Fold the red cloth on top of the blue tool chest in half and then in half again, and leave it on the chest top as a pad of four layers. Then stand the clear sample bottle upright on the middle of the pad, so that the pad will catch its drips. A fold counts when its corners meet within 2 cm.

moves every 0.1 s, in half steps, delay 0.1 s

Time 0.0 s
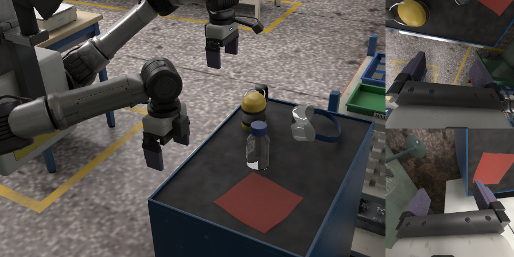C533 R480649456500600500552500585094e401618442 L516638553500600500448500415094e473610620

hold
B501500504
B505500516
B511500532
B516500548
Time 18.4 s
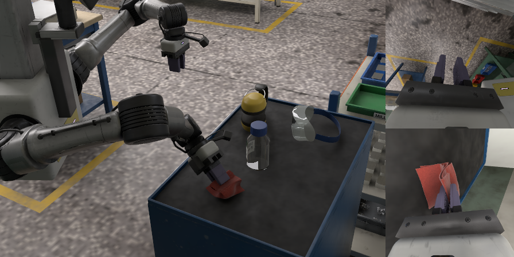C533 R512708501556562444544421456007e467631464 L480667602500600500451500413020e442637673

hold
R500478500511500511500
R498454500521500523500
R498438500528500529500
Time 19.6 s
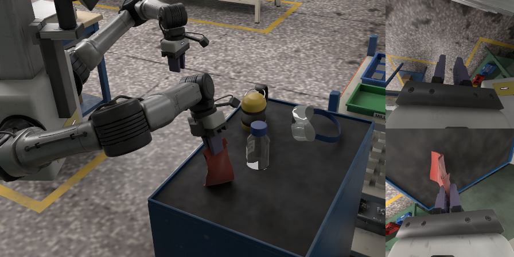C533 R507683506521595479568470433007e458623445 L480667602500600500451500413020e442637673

R487478513530500530500
R498498502528500529500
R508516492525500525500
R521530477523500523500
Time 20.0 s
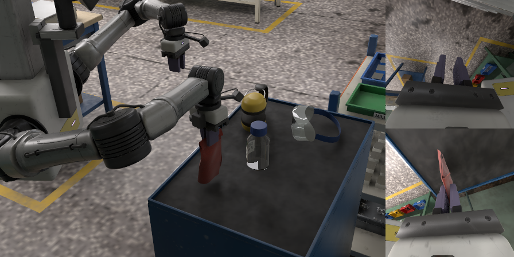C533 R504678508501600500571499430007e458628441 L480667602500600500451500413020e442637673

R532538468521500521500e507542484
R540544462513502515500e505538488
R540546460
R538552462494500494500
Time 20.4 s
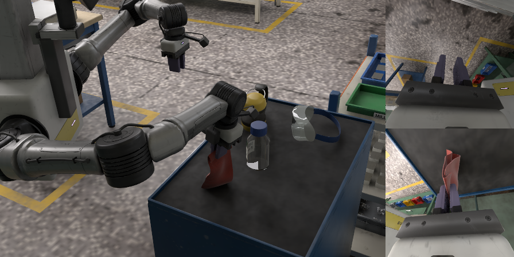C533 R510685503486598514569519430007e460636437 L480667602500600500451500413020e442637673

R534552466485500483500
R527550475479500477500
R519544481477498475500
R510528491483498483500
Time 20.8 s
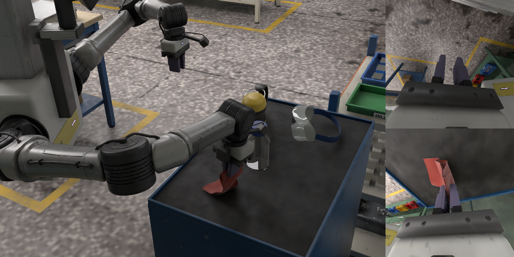C533 R517696495495600505570507429007e461640437 L480667602500600500451500413020e442637673

R502510498
R500500500
hold
hold
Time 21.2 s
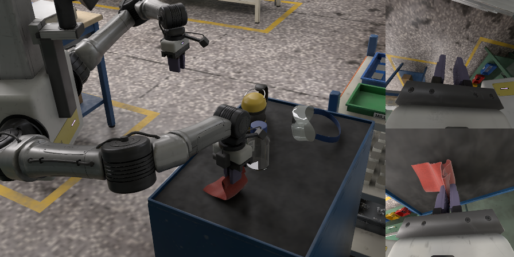C533 R518700494502600498571497430007e461640438 L480667602500600500451500413020e442637673

hold
hold
R498510502489500489500
R496518504477500477500
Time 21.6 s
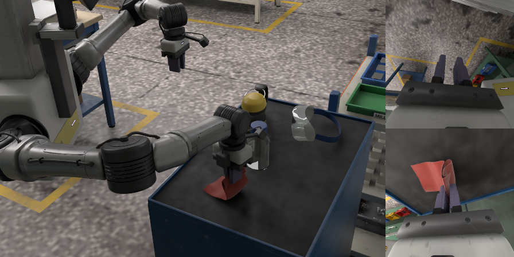C533 R518700494502600498571497430007e461640438 L480667602500600500451500413020e442637673

R492520506470500472500
R492518508470500472500
R493514510472500471500
R491514511472500471500
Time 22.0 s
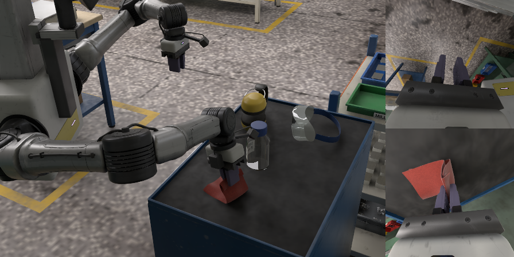C533 R517703495520596480568472432006e462636441 L480667602500600500451500413020e442637673

R489514511470500470500
R489514511470500470500e513480549
R491514511470500472490
R491514511470500472500
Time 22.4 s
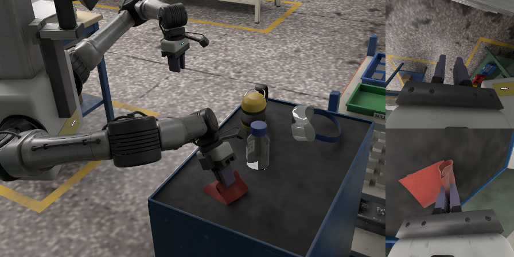C533 R515706498539584462559445441006e464633449 L480667602500600500451500413020e442637673

R490514509470500472500
R490512509473500473500
R494506506483500483500
R498502502494500492500
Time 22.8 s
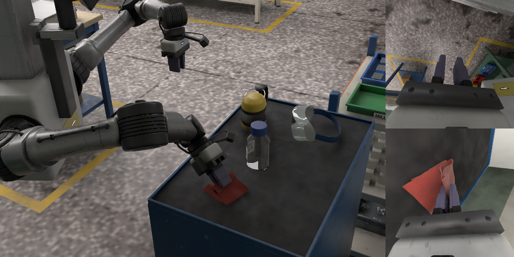C533 R513709499554565446546424454006e467632461 L480667602500600500451500413020e442637673

hold
hold
hold
hold
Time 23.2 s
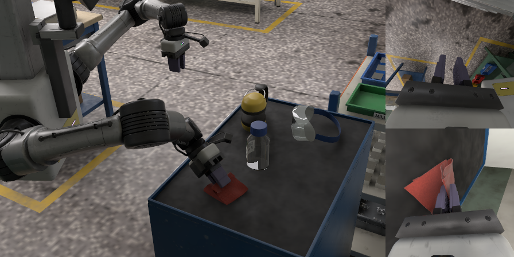C533 R513709500556561444543421457006e468633462 L480667602500600500451500413020e442637673

R500500500500500500531
hold
hold
hold
hold
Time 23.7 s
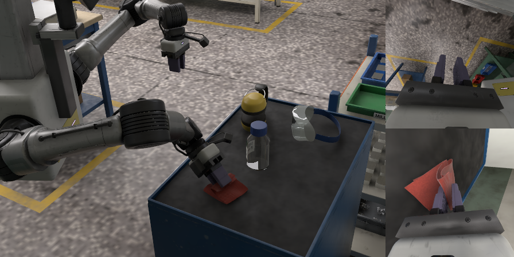C533 R513710500556562445544421456017e468633462 L480667602500600500451500413020e442637673

hold
hold
hold
hold
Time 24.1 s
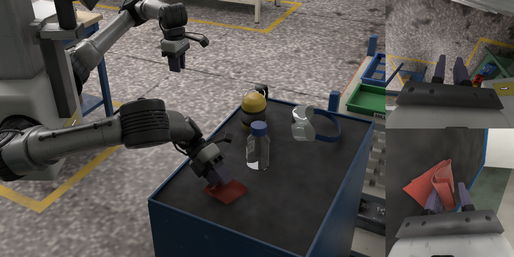C533 R513709500556561444543421457036e468632462 L480667602500600500451500413020e442637673

hold
hold
hold
R498496502504500506503
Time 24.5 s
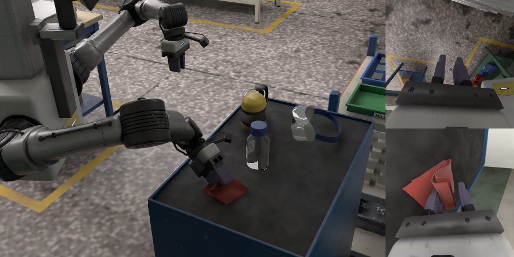C533 R513709500556561444543421457036e468632462 L480667602500600500451500413020e442637673

R496492504509500510513
R496490504517500517500
R494494504525500525523
R492498506530500528500
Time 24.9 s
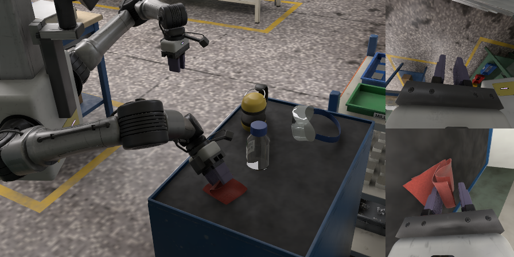C533 R512708500552568448548427452039e467632459 L480667602500600500451500413020e442637673

R490502509530500530520
R491504511530500530500
R491506511530500530507
R490510509530500528500
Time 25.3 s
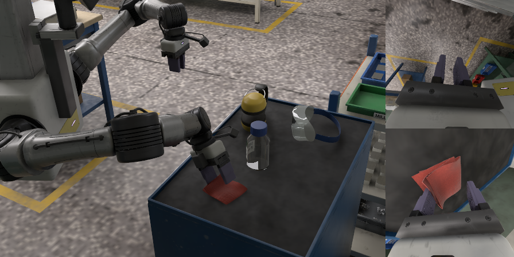C533 R510708502535587465561450439068e465634450 L480667602500600500451500413020e442637673

R492510506527500527500
R494508504517500517500
R498504502
hold
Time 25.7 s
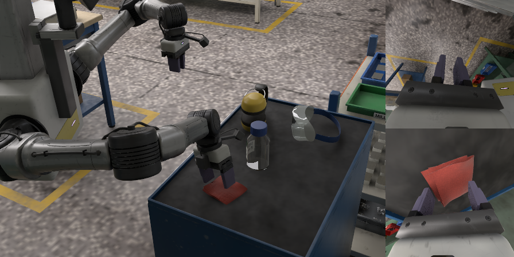C533 R509710503519596481568473432073e464638444 L480667602500600500451500413020e442637673

hold
R499490486511500511500
R500482472521500521500
R500486456527500527500
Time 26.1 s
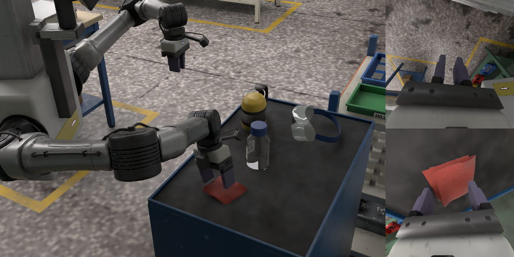C533 R509709503516597484569477431073e463639443 L480667602500600500451500413020e442637673

R498502454525500525500
R496518466515500515500
R497528486506500506500e497514490
R498530500
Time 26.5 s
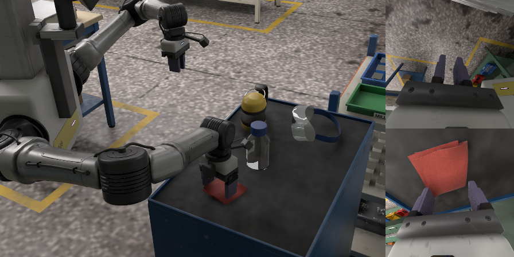C533 R508709495501600500571499429073e459644432 L480667602500600500451500413020e442637673

R498524504
R498516504
R498508502498500500505
R500490502
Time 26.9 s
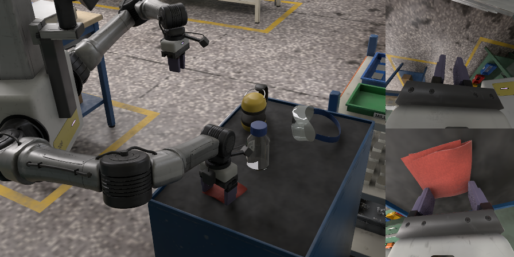C533 R508714495500600500571500429073e459646433 L480667602500600500451500413020e442637673

R504476508500500500522
R522470529
R539472550
R554486567
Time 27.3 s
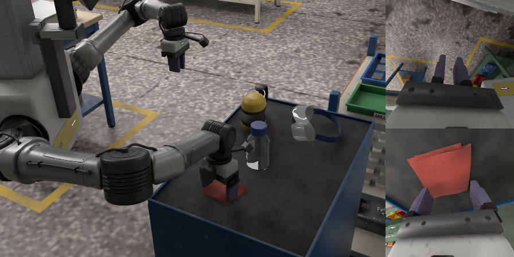C533 R510710497500600500571500429085e460644435 L480667602500600500451500413020e442637673

R556500565
R534506542
R513502517
hold
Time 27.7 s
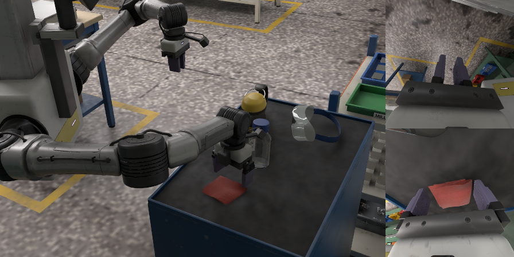C533 R519709509500600500571500429094e467646448 L480667602500600501451501413020e442637673

hold
hold
R498500498
R496500494
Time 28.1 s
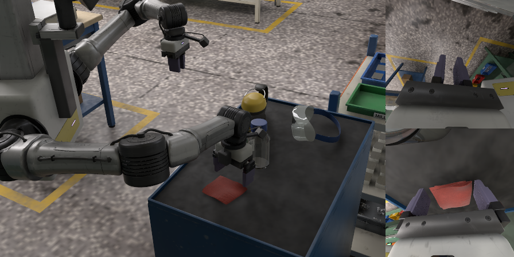C533 R520709510500600500571500429094e467646449 L480667602500600500451500413020e442637673

R496500494
R496500494
R494500496
R492500494
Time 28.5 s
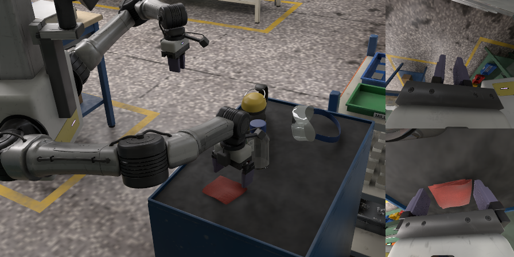C533 R519709508500600500571500429094e467646448 L480667602500600500451500413020e442637673

R492500492
R489500489
R483500483
R479500479
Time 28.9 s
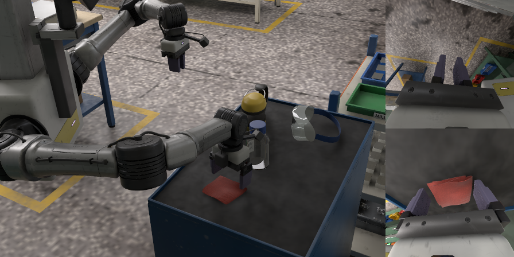C533 R517709507500600500571500429094e466645445 L480667602500600500451500413020e442637673

R485500487
R496500494
hold
hold
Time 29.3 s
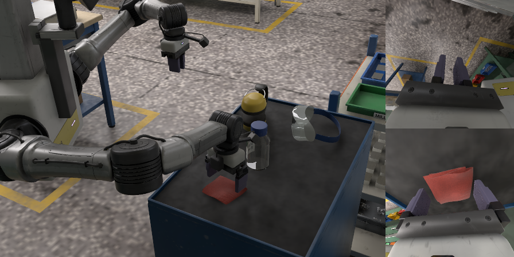C533 R514709504500600500571500429094e464645442 L480667602500600500451500413020e442637673

hold
hold
hold
R500496500500500500476
R496472496
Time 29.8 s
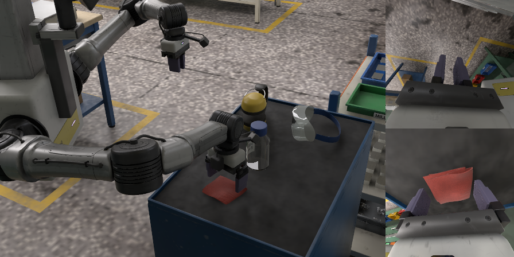C533 R514709504500600500571500429094e464645442 L480667602500600500451500413020e442637673

R494444494e490464495
R498420496
R502408502
R513404511
